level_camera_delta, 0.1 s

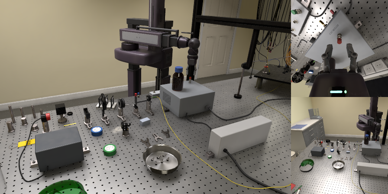R 312 424 1353, 0 100 0, 96 0 -29, 36. Camera 630, 1 41 91, 100 -1 0

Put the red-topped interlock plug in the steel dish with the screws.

R500503500500500500500
